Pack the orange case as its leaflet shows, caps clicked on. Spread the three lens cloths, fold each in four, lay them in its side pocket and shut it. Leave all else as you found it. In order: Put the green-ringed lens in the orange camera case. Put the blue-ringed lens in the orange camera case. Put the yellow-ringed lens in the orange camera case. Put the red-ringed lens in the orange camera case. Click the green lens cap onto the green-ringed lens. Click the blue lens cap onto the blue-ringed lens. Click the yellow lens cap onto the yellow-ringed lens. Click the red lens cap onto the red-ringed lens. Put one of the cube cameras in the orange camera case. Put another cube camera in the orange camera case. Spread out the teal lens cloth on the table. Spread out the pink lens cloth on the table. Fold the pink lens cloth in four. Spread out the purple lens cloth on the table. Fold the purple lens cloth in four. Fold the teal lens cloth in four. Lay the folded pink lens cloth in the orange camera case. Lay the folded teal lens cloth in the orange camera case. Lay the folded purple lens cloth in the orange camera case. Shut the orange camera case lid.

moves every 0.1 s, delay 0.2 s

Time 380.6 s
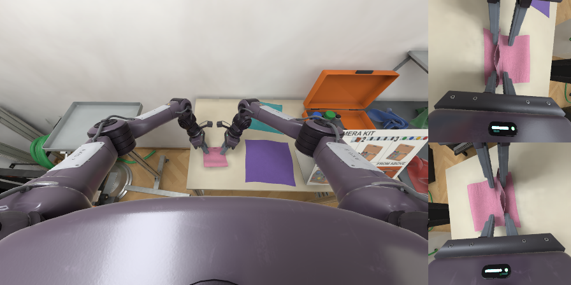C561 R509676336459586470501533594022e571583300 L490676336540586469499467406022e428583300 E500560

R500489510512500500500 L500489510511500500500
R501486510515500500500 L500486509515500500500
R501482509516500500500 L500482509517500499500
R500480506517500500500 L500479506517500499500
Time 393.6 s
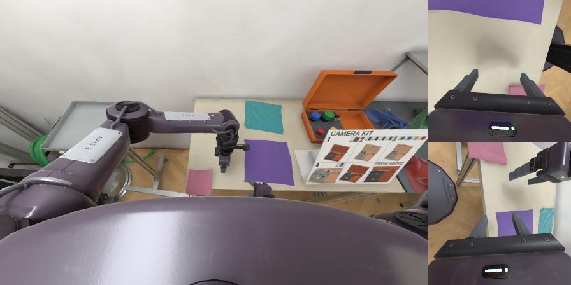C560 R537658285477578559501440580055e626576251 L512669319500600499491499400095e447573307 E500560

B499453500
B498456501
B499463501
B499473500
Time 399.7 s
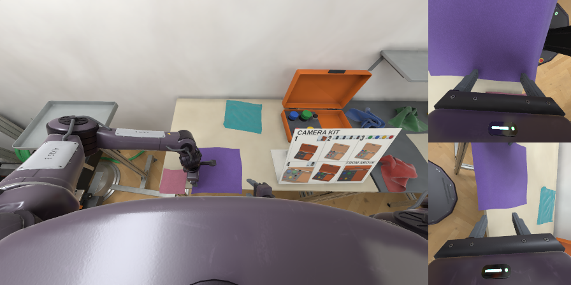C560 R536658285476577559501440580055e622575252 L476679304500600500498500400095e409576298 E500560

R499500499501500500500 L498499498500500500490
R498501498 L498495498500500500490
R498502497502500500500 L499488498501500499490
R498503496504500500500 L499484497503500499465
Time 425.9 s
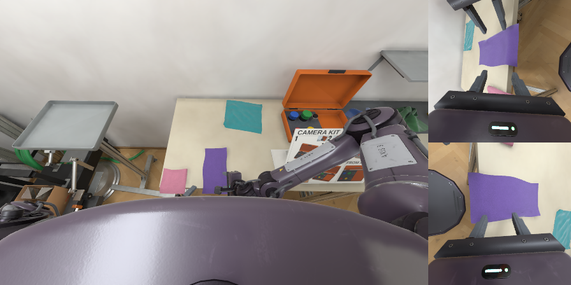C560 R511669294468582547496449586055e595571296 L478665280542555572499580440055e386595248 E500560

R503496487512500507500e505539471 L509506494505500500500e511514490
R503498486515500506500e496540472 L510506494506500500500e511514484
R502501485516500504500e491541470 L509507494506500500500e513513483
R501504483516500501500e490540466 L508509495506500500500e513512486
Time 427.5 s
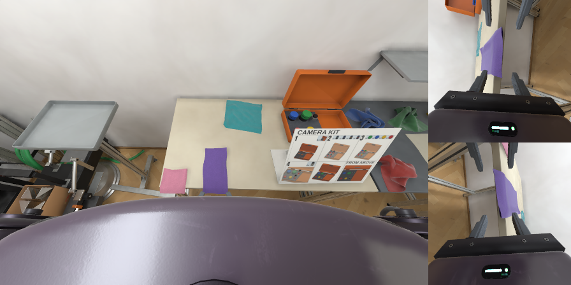C560 R514680279461532586501407536055e592611242 L486680280542533584499593464055e402610233 E500560

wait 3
R499500499
L499500500
hold
R500500500
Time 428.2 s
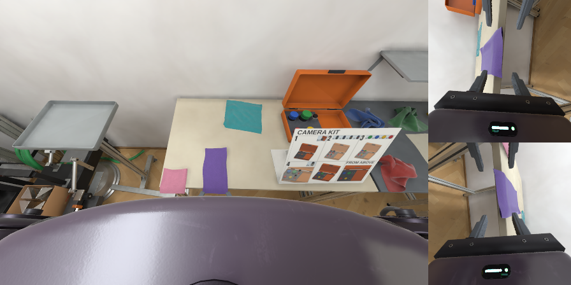C560 R514680279461533586501407536055e592611242 L486680280542533584499593464055e402609233 E500560

L500499499
L501499500
R498498504e502499499 L503500504
R495497510e504498497 L505500509500500499500
R495497512e504498498 L506501511
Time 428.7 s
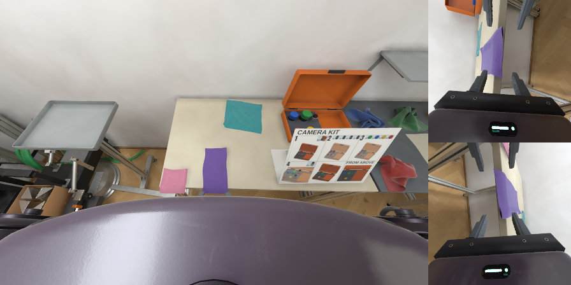C560 R514680280461533586501407536055e592611242 L486680281542533585499593464055e403610234 E500560

R495497511e503498499 L506501511
R495498510e501499500 L505500510
R495499509500499500496e501499499 L504500509500500500496
R496499508e501499498 L504500507
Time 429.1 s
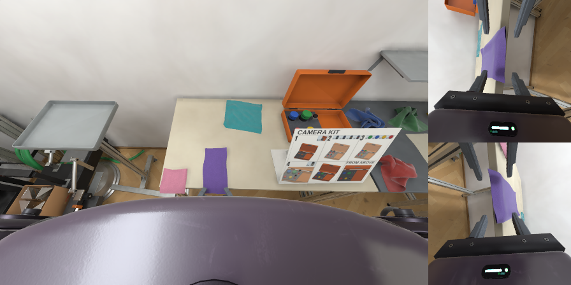C560 R511679285461533586501407536055e593611241 L489680286542533585500593464055e404610236 E500560

R498499506500500500493e500500498 L503499506500500500493
R498499504e500500499 L502499505
R498499503500500500493 L502499503500500500493
L501499501
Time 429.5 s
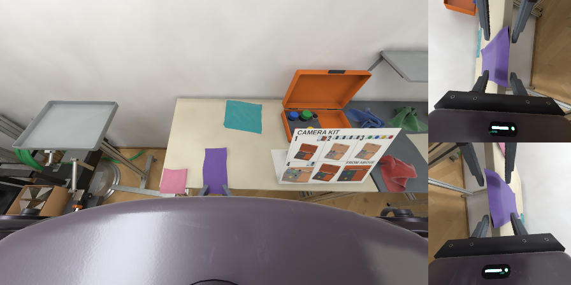C560 R510679289460533586501407536048e593611241 L490680289542533584500593464048e404611237 E500560

R499500499500500500492 L500498499500500500492
L500498498
R500498499501500500492 L500497498500500500492
R500498498 L500498497
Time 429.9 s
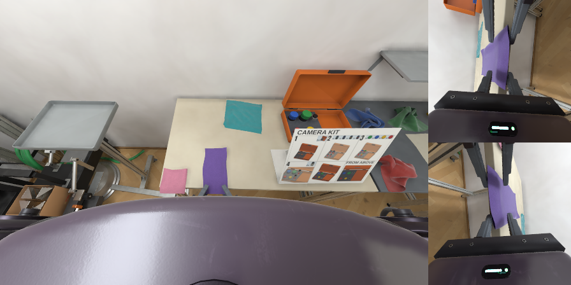C560 R510679289460533586501407536033e593611241 L490680289542533584500593464033e404611237 E500560

R500498499500500500492 L500498498501500500493
R500499498 L500498497
R500499498501500500493 L500498497500500500494
hold
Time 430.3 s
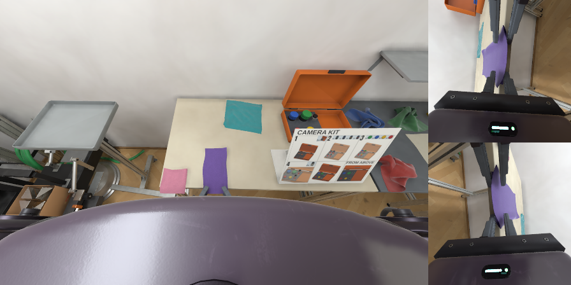C560 R510679288460533585501407536018e593611240 L490679288542533585500593464018e404611237 E500560

R500500498500500500495 L500500498500500500496
hold
R500500499 L500501498500500500494
R500501498500500500495
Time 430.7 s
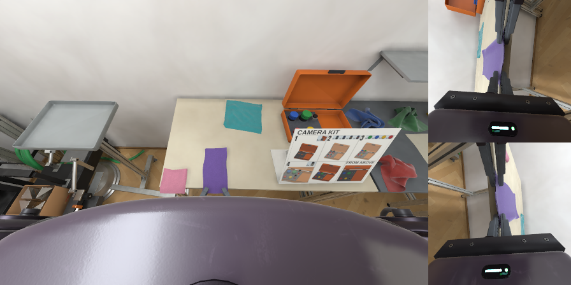C560 R510679287460533586501407536004e593611240 L490679288542533585500593464006e404611237 E500560

R500502498
L500503498
hold
hold
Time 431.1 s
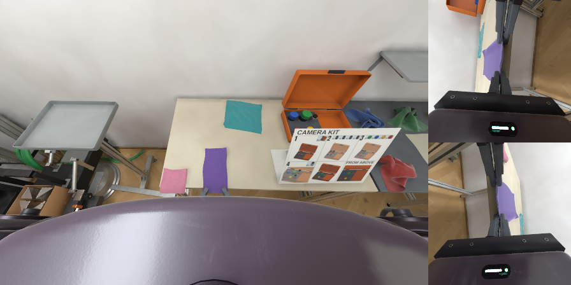C560 R510679288460532586501406535002e593611240 L491679288542532585500594465002e405611237 E500560

R500502498498500499500 L500502498498500501500
R500501498497500499500 L500500498497500501500
R500498498495500499500 L499497498495500501500
R500495498493499499500 L500494498494500501500
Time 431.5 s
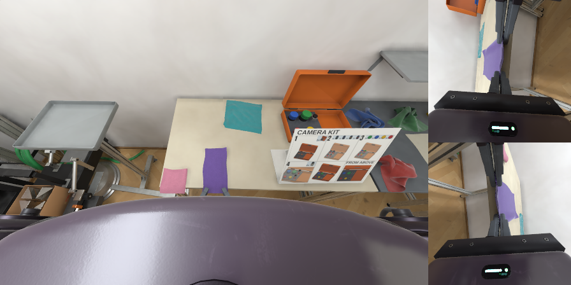C560 R510678287461533586501407536002e593611240 L491678287542533585500593463002e404611236 E500560

R500492499492499500500 L500491500493500500500
R500491501491500500500 L500491502491500500500
R500493504490500500500 L500493504490500500500
R500494506489500500500 L500494506489500500500
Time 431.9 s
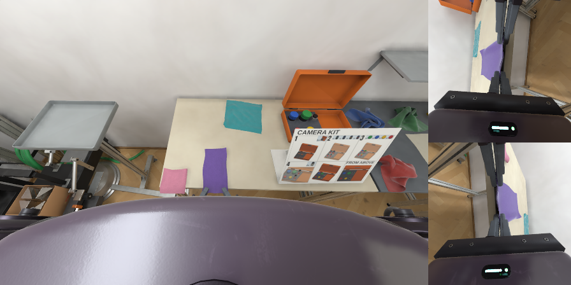C560 R510676287461543581500412547002e599607242 L490675288541543580499588453002e399607238 E500560

R500495507488500500500 L500495507488501500500
R500495507487500500500 L500495507487501500500
R500495506487500500500 L500495507487500500500
R500495507488500501500 L500495506488500500500
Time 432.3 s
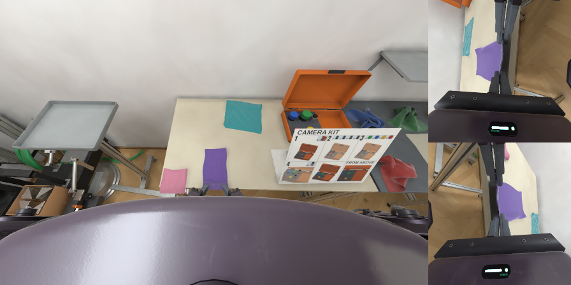C560 R510673290461557572500422563002e605602245 L490673291542557571499578438002e393603242 E500560

R500494507488500501500 L500494506488500500500
R500493507488500500500 L501493506488500500500
R499492507488500500500 L501492508488500500500
R499491508487500500500e510484515 L501491509487500500500
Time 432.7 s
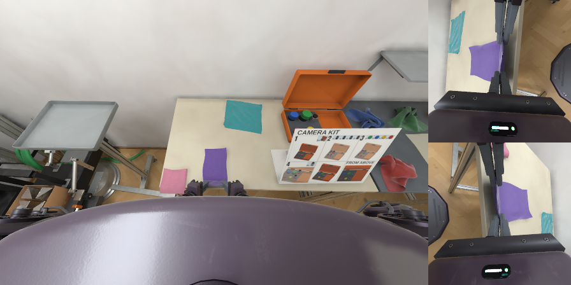C560 R510671294461570560501435576002e609596250 L491671294541569559499565424002e389598246 E500560

R500491509487499500500 L500491509487500500500
R500491509488499501500 L500491508488501500500
R500491508488500501500 L500491508488501500500
R500491508487500500500 L501491508487500500500
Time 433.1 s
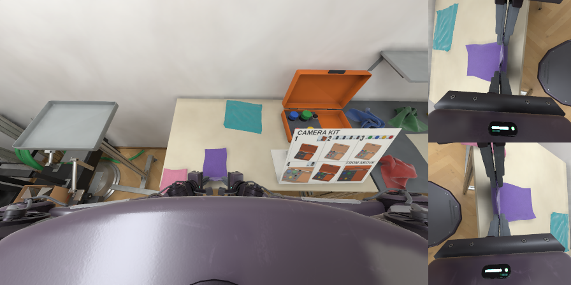C560 R510667298460579546501450587002e613590255 L491667298541579545499550413002e386594251 E500560

R500491509487500500500 L500491508487500500500
R500492509487500500500 L500492508487500501500
R501494509487499499500 L500494509487501501500
R501495509487499500500 L500495510487501500500
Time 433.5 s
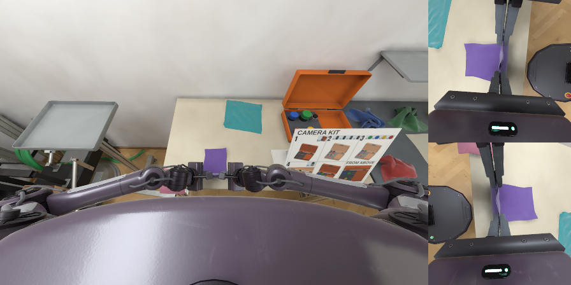C560 R510663303460586531502467594002e612588261 L491663303541586530499533406002e388594257 E500560

R500496510487500500500 L500496510487500500500
R500496511487500500500 L500496510487500501500
R500496512487500500500 L500496511487500501500
R500497512487500499500 L500497512487500500500
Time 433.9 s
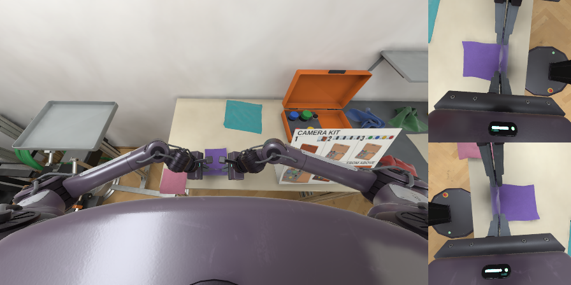C560 R510661308459590513501486599002e607589269 L491661308541591512499514401002e395596267 E500560

R500499514487500499500 L501499514488500500500e517497526
R500501516488500500500 L501501516488500500500e516492529
R500504519489500500500 L500504518488501500500e516487531
R501507522489500500500 L500506521489500500500e518485531
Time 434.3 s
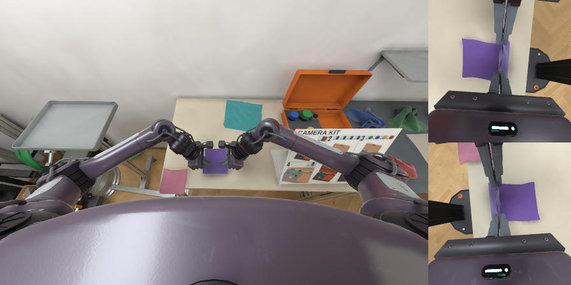C560 R510661314460591495502506600002e600589278 L491660314541591495499495400002e402594277 E500560

R501510524489500500500 L500509524490500501500e522486530
R500513523490500500500e473493526 L500513525490500500500e526487529
R500515523492500500500e473490526 L500516524491500500500e529490525
R501517522493500500500e471489525 L500517522493500500500e532494521
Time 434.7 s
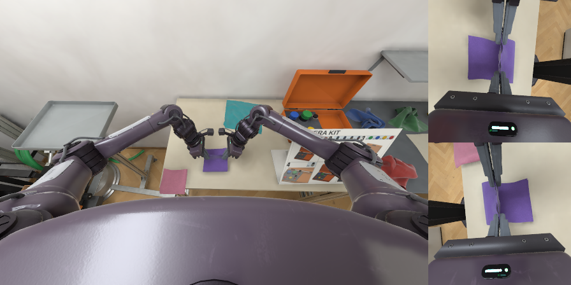C561 R510665325460589479501523597002e589588288 L491665325540589479498478403002e411588290 E500560

R501518518494500500500e469490522 L500518518494500501500e534493518
R501516516496500500500e468490519 L500516515495500501500e533490518
R501513512497501500500e471491516 L500513511497500500500e529489515
R501509509498501499500 L499510508498500500500e526491511
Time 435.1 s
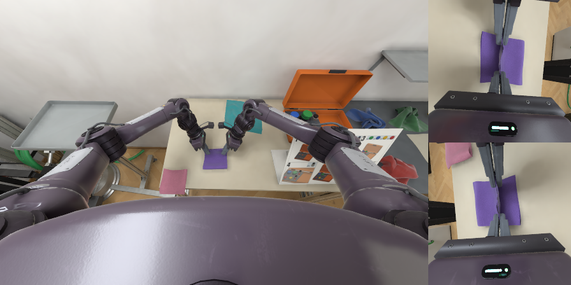C561 R510673333459586471501532595002e577584297 L492673333540586470498467405002e424585298 E500560

R500506505499500500500 L499506505
R500504502499500500500 L500503503499499501500
hold
L500500498500500500500
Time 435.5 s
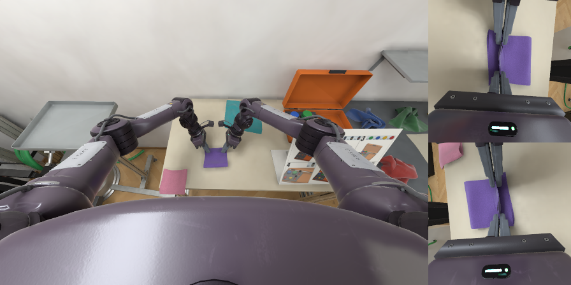C561 R511677337459586468501535594002e570582300 L491676337540586468499465406002e432583301 E500560

L499499498
hold
hold
hold
L500499497
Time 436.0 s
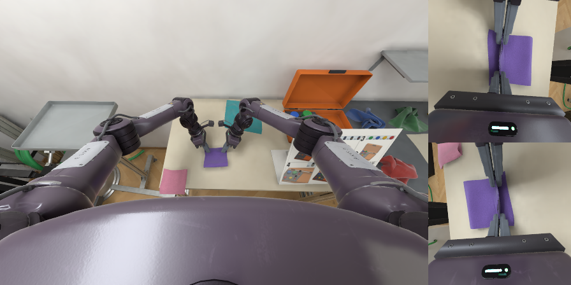C561 R511677337459586468502535594002e569582300 L491676337540586468499465406002e432583301 E500560

R500499497 L500499496
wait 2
R500500498
hold
R500499498500500500510 L499498498500500500510
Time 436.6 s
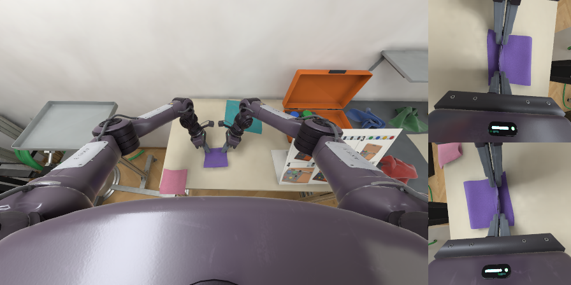C561 R511677337459586469502535594002e570583300 L491676336540586468499465406002e432583301 E500560

R500497498500500501509 L499497498500500500509
R500495498501500501518 L500496498501500499518
R500496498 L500495499
R500495500501500500510 L500495500501500500510
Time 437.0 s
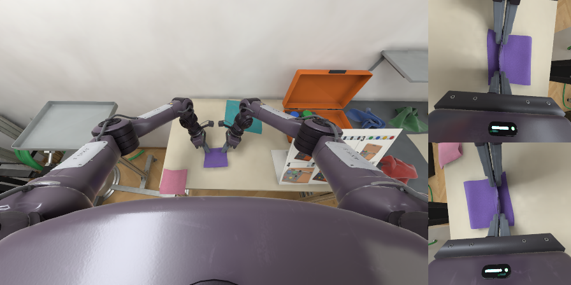C561 R511676337459585468501535594012e571582300 L491676336540586468499465406012e430583301 E500560

R499494503503500500500 L500494503502500500500
R500492507506500500500 L500492506505500500500
R501491509509500500500 L500490509510500500500
R500488510513500500500 L500488510514500500500
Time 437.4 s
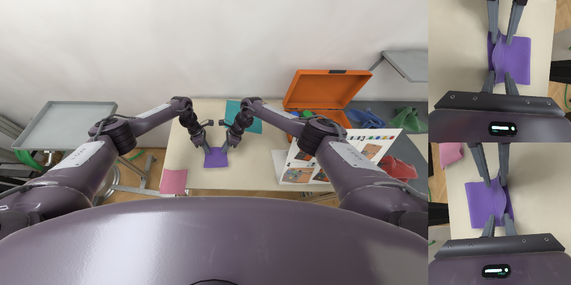C561 R511674338459587472501532595022e574582299 L491674338541586470499468405022e428582301 E500560

R500484509516500500500 L500484509515500500500
R500480507517500500500 L500481507517500500500
R500479504518500499500 L500479504518500500500
R500483501514499499538 L498482501514500499533
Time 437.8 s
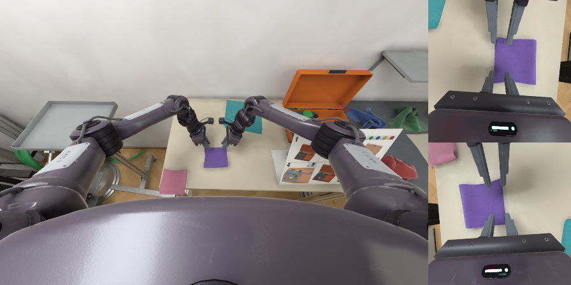C561 R511668343459591490501511599022e586581295 L491668343540591489499489401022e415581297 E500560

R501492498506498498500 L494490497507500500500
R501498496502495495500 L487495494
R502500495501491492500 L479495491502500501500
R502499492501489489500 L473493488503500501500
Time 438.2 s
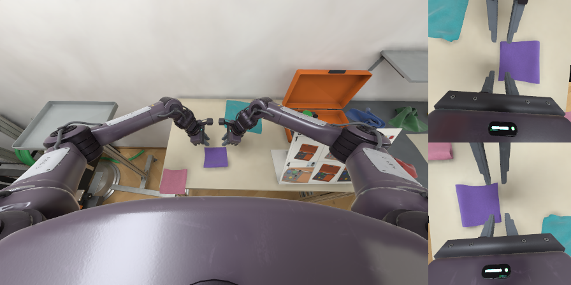C560 R511663344462592504499495600022e591579294 L490662343540591505499506400022e406580293 E500560

R503499489501488488500 L471491486503500502500
R503498489501487488500 L471491485502500502500
R505499491501488488500 L472492486502500502500
R504499492501488488500 L473492486502500502500e478488484
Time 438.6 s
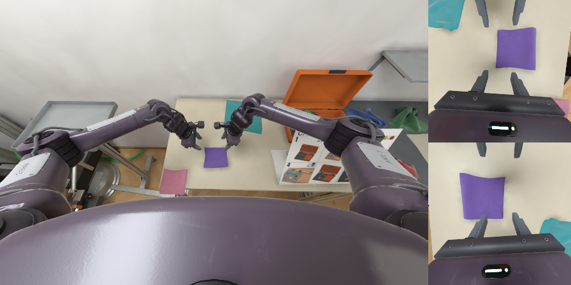C561 R513663340477597500481495598060e586576298 L478659338538592508499510400055e394577285 E500560

R503498492501488488500e479489514 L474492485503500502500e479487483
R502499491501487490500e481485513 L476493483504500501500
R499499490501486493500e484485511 L480495480505500501500
R496501489501485496500e487486509 L485496477506500501500
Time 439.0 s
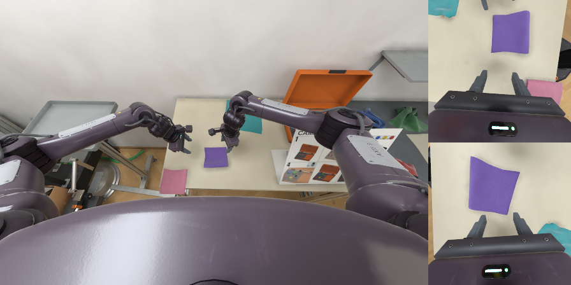C561 R514662337495600499462499592060e578571303 L466655332535593512499514401055e384572276 E500560

R494502489500484499500e491490506 L489498474508500501500
R493502490500483500500e492495504 L493499472509499501500
R493502490500483500500 L495501470509499501500
R492502489500483500500 L495501470510500501500
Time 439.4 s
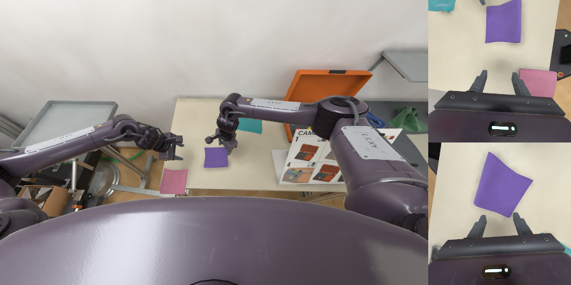C561 R512663333500600499441501581060e575567306 L459654322534591522499524403055e376567264 E500560

R492502490500483501500 L496501470510500501500
R493503490500483501500 L496500469510500501500
R493503490500483500500 L496500469510500500500
R492502490500483500500 L496500470510499500500
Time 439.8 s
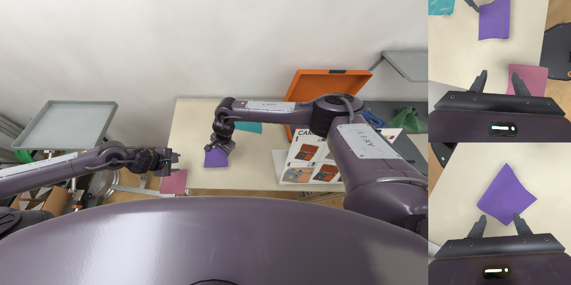C561 R508664329500600499422500562060e572566307 L457655309532588536499538408055e371562251 E500560

R492502490500483500500 L496500470510499500500
R492502490500483500500 L496500471510500501500
R492502490500483501500 L496499472510500501500
R493503490500483501500 L496499477508499501500
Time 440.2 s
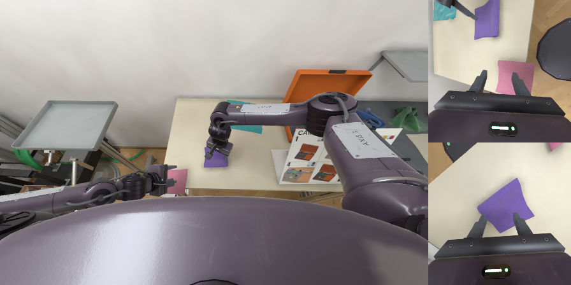C560 R504666325500600499408501539060e569566308 L455655295532582548499551414055e369557242 E500560

R493505490500484500500 L497499485506499501500
R492509492501484500500 L499499492504500500500
R493515494501484500500
R495515495500486500500
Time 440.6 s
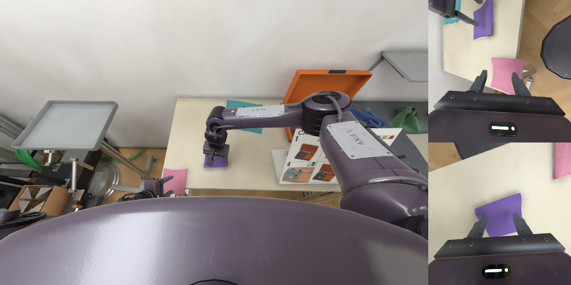C560 R500668321500600499401500514060e565567309 L453655287530577556499560420055e369559240 E500560

R498510497500491500500
R499505498500495501500
hold
hold
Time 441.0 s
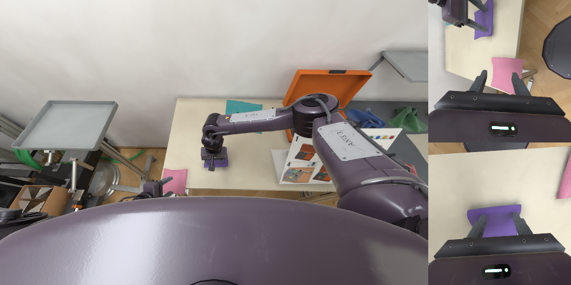C560 R498673320500600500400500496060e562568308 L453655286531576557499560420055e369559240 E500560

hold
hold
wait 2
L502500499
R502499500
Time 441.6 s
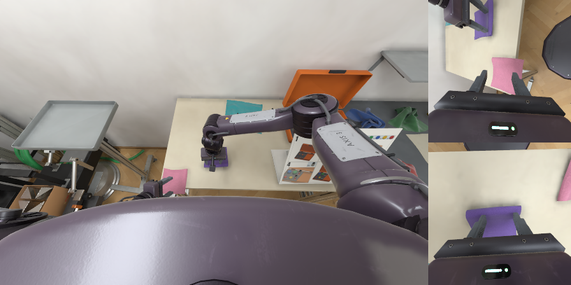C560 R498674320500600500400500495060e562568308 L453655286531576557499560420055e369559240 E500560

hold
hold
hold
R500501498
R500503497
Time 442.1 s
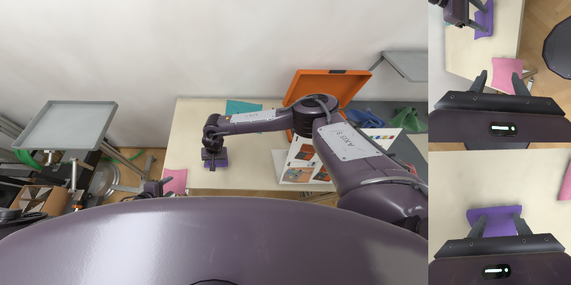C560 R498674320500600500400500495060e562568308 L453655286531576557499560420055e369559240 E500560

R501503496
R501503496
hold
hold
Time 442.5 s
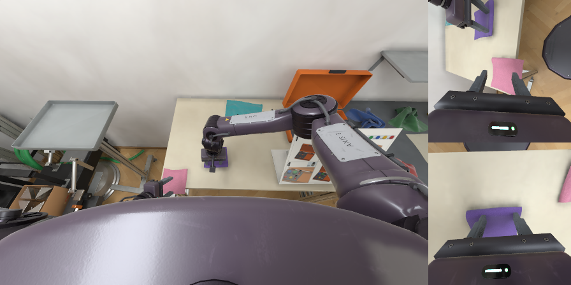C560 R498675319500600500400500495060e562569308 L453655286531576557499560420055e369559240 E500560

hold
R501500499
hold
R501500499
hold
R500500499
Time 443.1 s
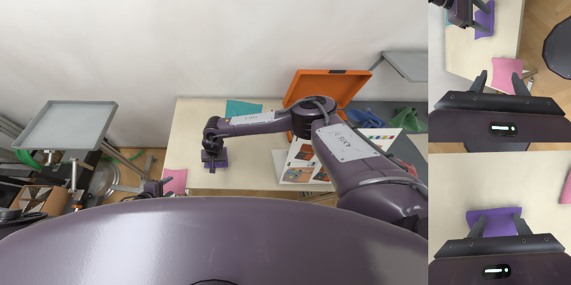C560 R498676319500600500400500495060e562569308 L453655286531576557499560420055e369559240 E500560

R502501499
R504501499500501500500
R507500499
R510500499500502500500
R513500499500503500500
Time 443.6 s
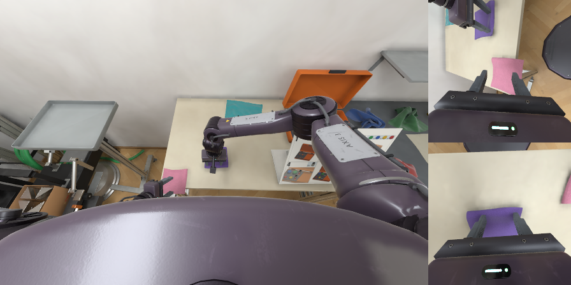C560 R500676318500600499400500496060e563570308 L453655286531576557499560420055e369559240 E500560

R517500498500503500500
R520501498500504500500
R522501498500506500500
R522501497500506500500
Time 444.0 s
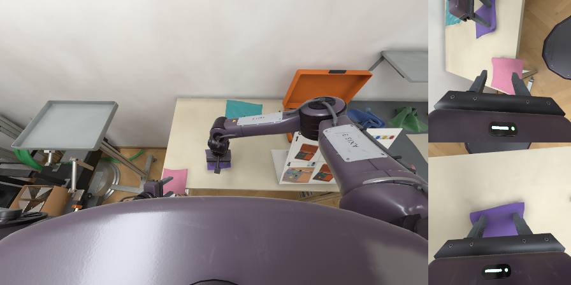C560 R506677318500600499400500501060e569569307 L453655286531576557499560420055e369559240 E500560

R522501497500506500500
R522501497500507500500
R521501496500508500500
R520502496500508500500
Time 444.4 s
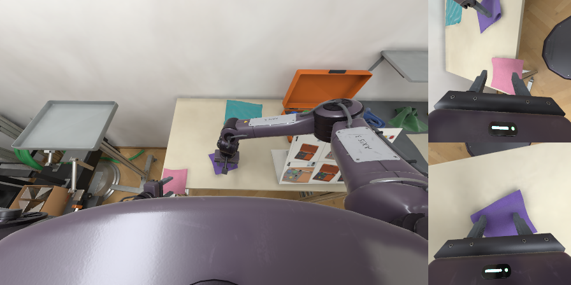C560 R516677317500600499401500511060e578569305 L453655286531576557499560420055e369559240 E500560

R519502495500509500500
R519502495500510500500
R518502495500511500500
R517501495500512500500
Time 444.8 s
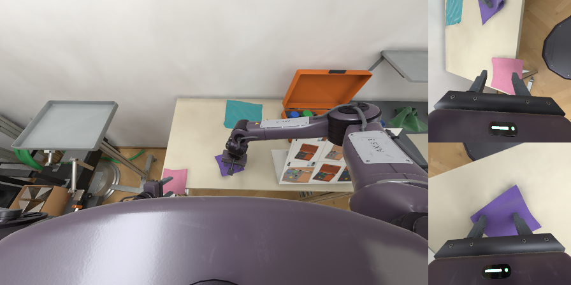C560 R524678316500600499403500525060e586569302 L453655287531576557499560420055e369559240 E500560

R516501494501512500500
R515501494501513500500
R513502494500514500500
R512502494500514500500
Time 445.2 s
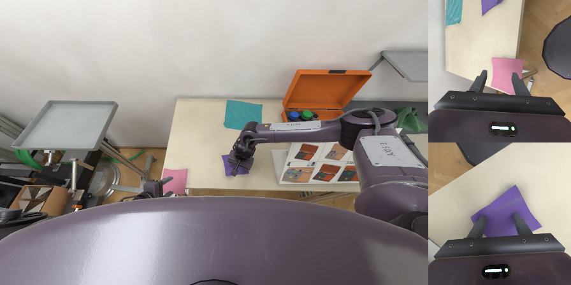C560 R531678314500600500410500543060e592570298 L453655287531576557499560420055e369559241 E500560

R512502493500515500500
R511502493500516500500
R510502493500516500500
R510502493500517500500
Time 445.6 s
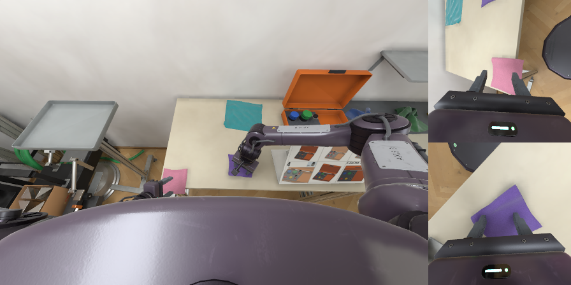C560 R535678312500600500422500563060e597571295 L453655287531576557499560420055e369559241 E500560

R509501493500517500500
R508502493500517500500
R507502493500517500500
R507501493501517500500
